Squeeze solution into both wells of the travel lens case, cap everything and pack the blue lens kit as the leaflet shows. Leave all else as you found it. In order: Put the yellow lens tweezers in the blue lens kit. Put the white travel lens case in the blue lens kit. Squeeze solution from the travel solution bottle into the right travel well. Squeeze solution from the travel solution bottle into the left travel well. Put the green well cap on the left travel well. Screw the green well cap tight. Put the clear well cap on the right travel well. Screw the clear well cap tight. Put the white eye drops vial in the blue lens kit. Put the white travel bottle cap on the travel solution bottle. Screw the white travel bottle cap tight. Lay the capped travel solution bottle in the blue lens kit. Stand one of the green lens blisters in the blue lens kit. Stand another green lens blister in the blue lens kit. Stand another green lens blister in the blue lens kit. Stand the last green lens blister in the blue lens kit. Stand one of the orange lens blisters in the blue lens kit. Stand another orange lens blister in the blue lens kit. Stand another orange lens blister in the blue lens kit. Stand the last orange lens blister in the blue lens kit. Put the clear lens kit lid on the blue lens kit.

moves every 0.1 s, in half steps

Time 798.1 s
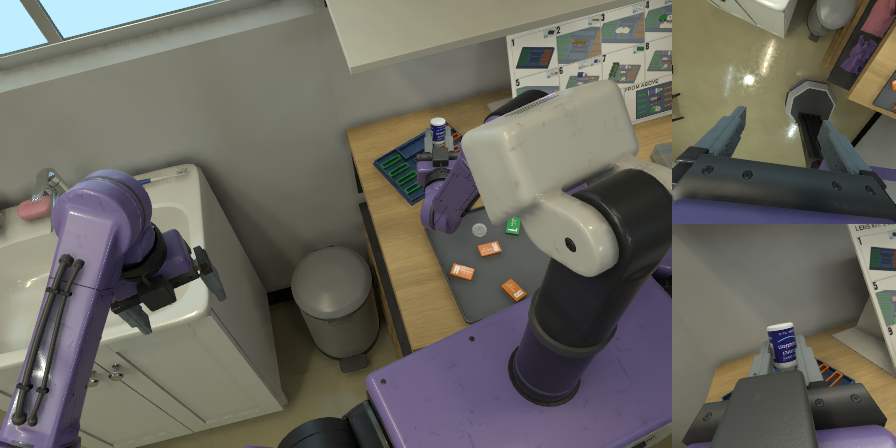C555 R525724461507503600600500493030e545645384 L426658331500600500592500539094e405643260

hold
hold
hold
hold
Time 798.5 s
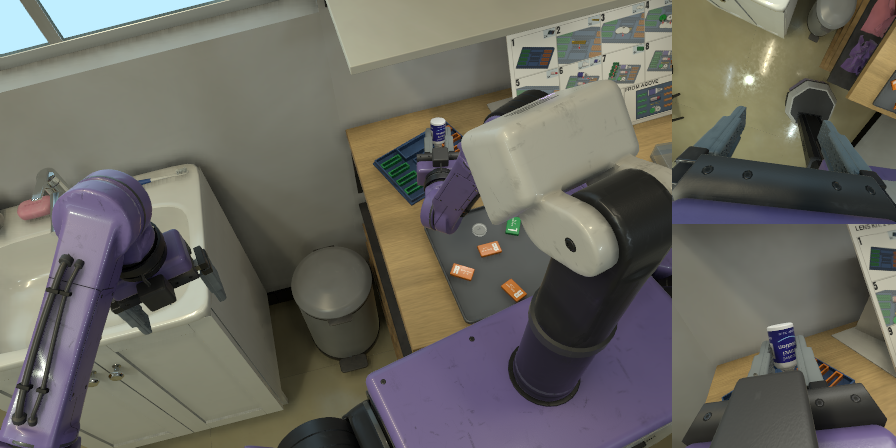C555 R525724461507503600600500493030e545645384 L426658331500600500592500539094e405643260

hold
hold
hold
hold
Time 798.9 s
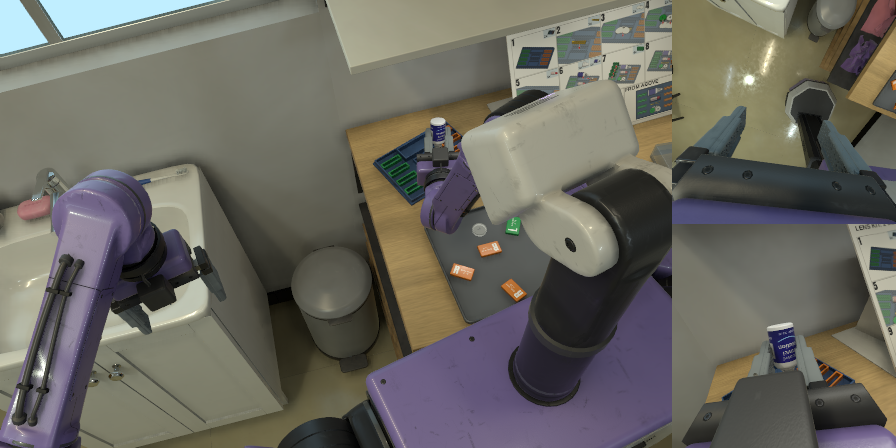C555 R525724461507503600600500493030e545645384 L426658331500600500592500539094e405643260

hold
hold
hold
hold
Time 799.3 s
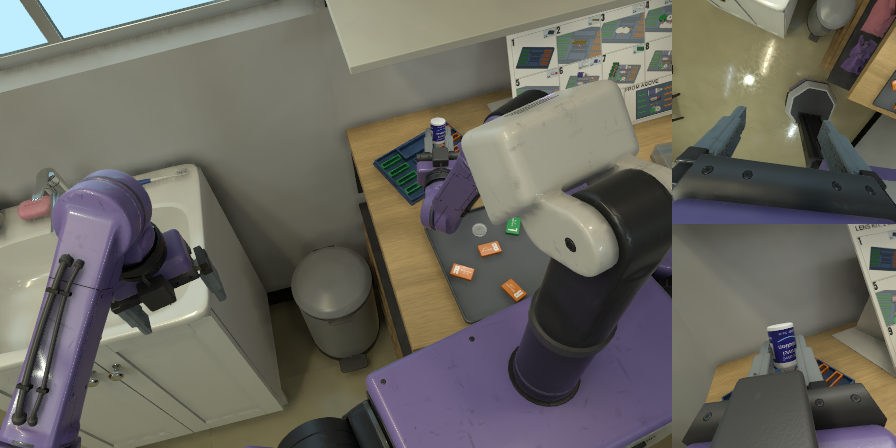C555 R525724461507503600600500493030e545645384 L426658331500600500592500539094e405643260

hold
hold
hold
hold
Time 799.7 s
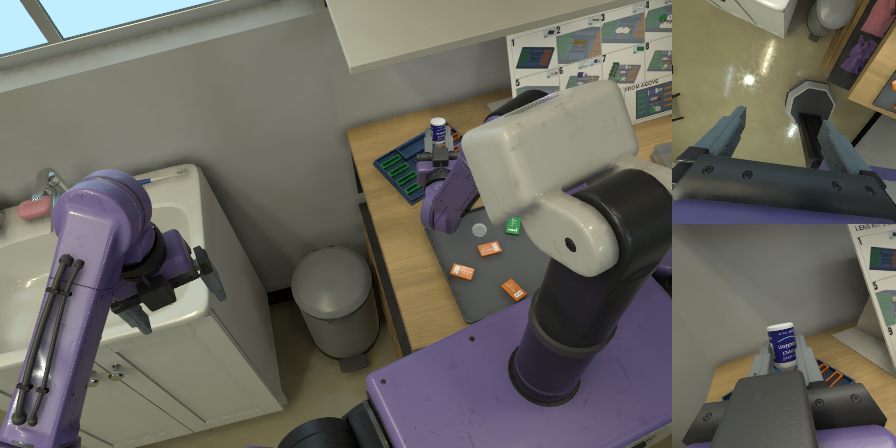C555 R525724461507503600600500493030e545645384 L426658331500600500592500539094e405643260

hold
hold
hold
hold
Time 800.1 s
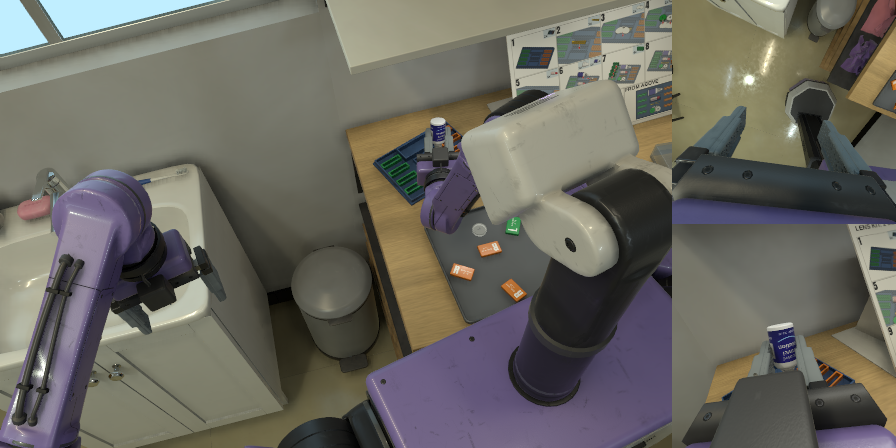C555 R525724461507503600600500493030e545645384 L426658331500600500592500539094e405643260

hold
hold
hold
hold
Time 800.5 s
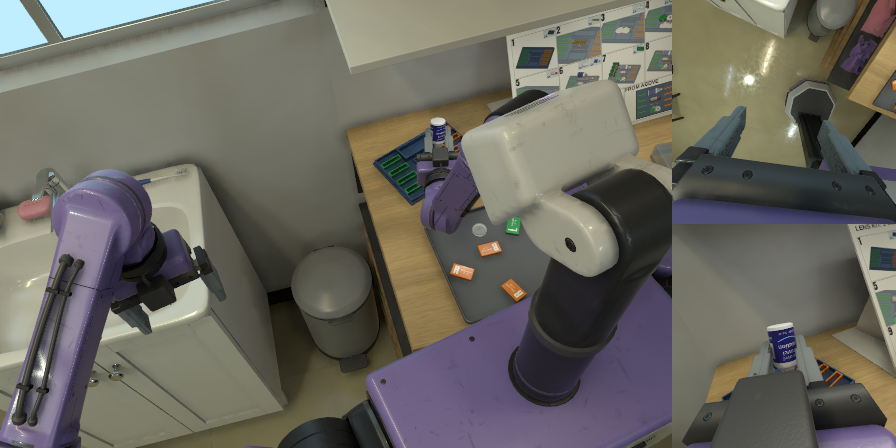C555 R525724461507503600600500493030e545645384 L426658331500600500592500539094e405643260

hold
hold
hold
hold
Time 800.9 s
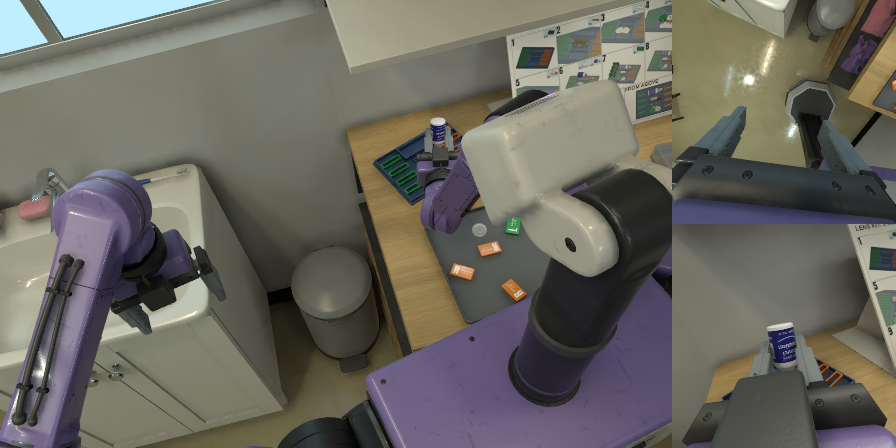C555 R525724461507503600600500493030e545645384 L426658331500600500592500539094e405643260

hold
hold
hold
hold
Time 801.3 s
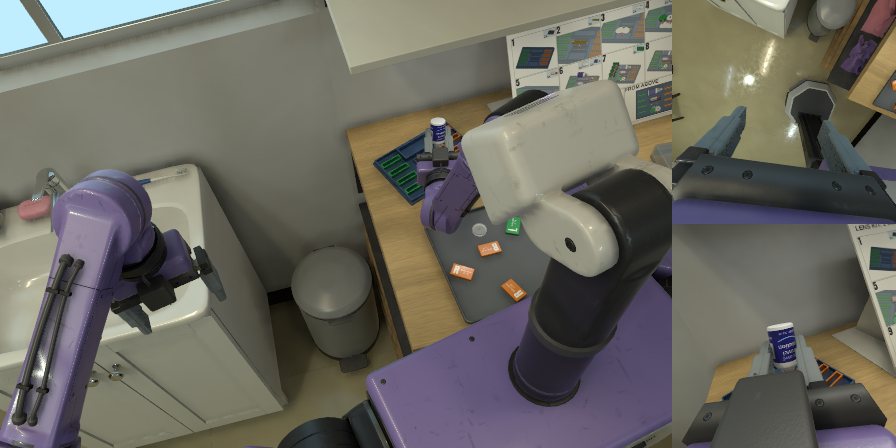C555 R525724461507503600600500493030e545645384 L426658331500600500592500539094e405643260

hold
hold
hold
hold
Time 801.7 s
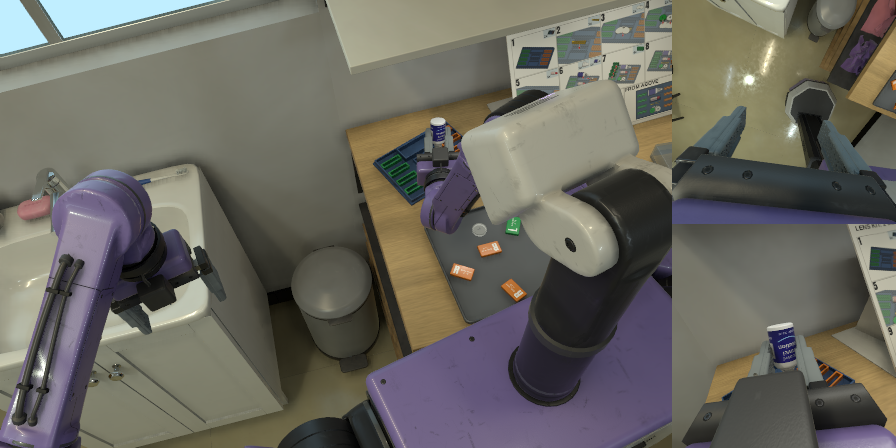C555 R525724461507503600600500493030e545645384 L426658331500600500592500539094e405643260

hold
hold
hold
hold
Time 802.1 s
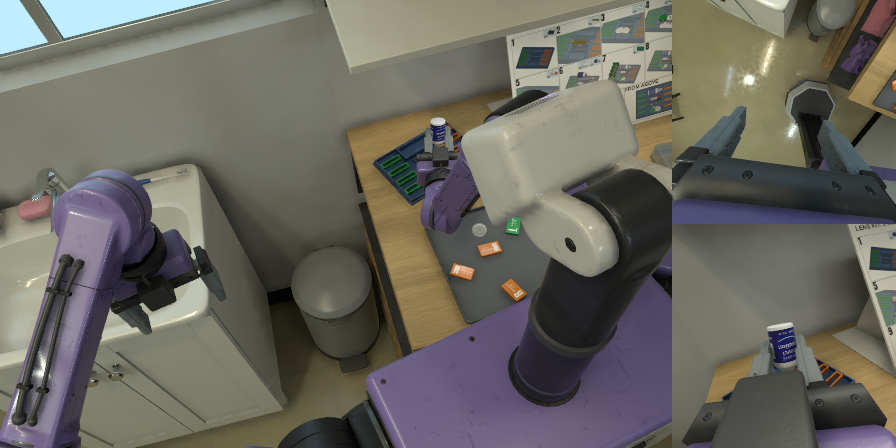C555 R525724461507503600600500493030e545645384 L426658331500600500592500539094e405643260

hold
hold
hold
hold
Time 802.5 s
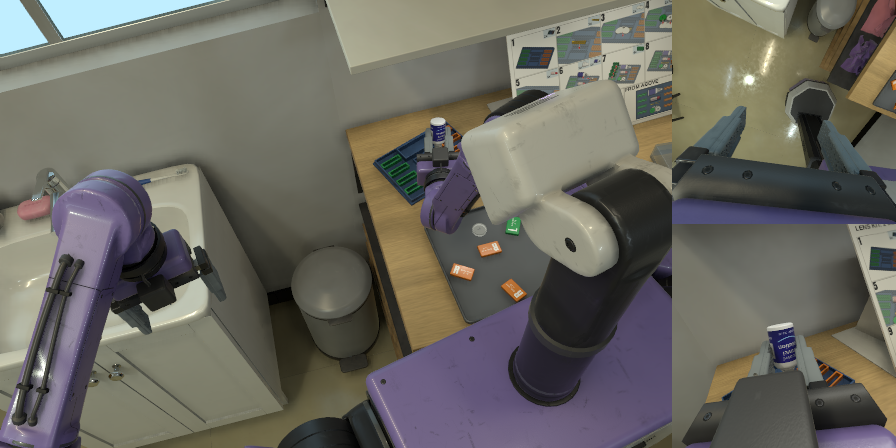C555 R525724461507503600600500493030e545645384 L426658331500600500592500539094e405643260

hold
hold
hold
hold
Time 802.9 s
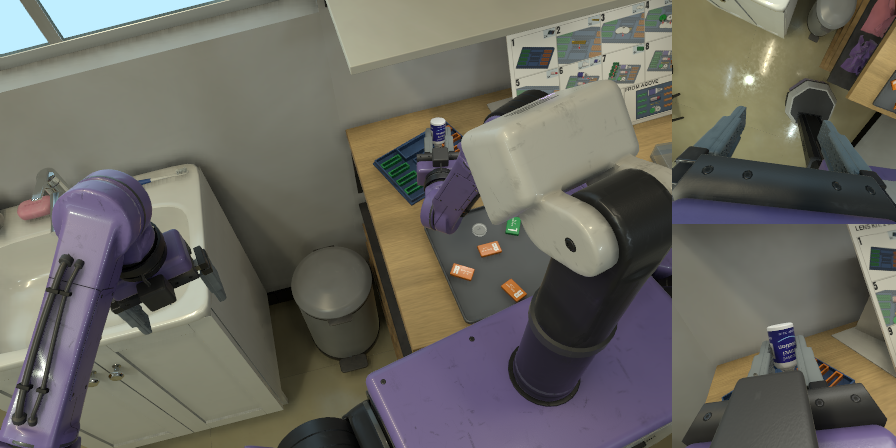C555 R525724461507503600600500493030e545645384 L426658331500600500592500539094e405643260

hold
hold
hold
hold
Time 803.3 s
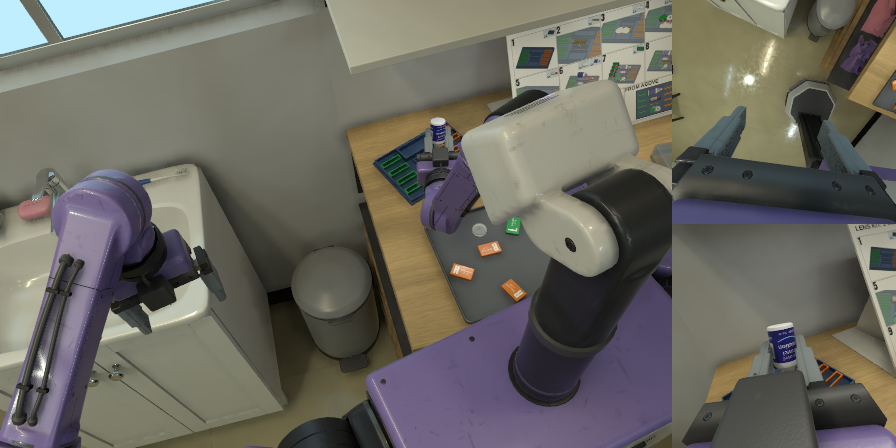C555 R525724461507503600600500493030e545645384 L426658331500600500592500539094e405643260

hold
hold
hold
hold
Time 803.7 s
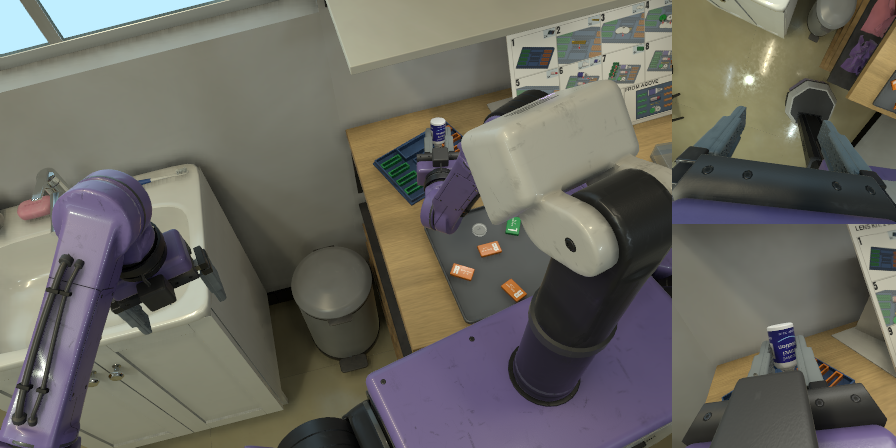C555 R525724461507503600600500493030e545645384 L426658331500600500592500539094e405643260

hold
hold
hold
hold
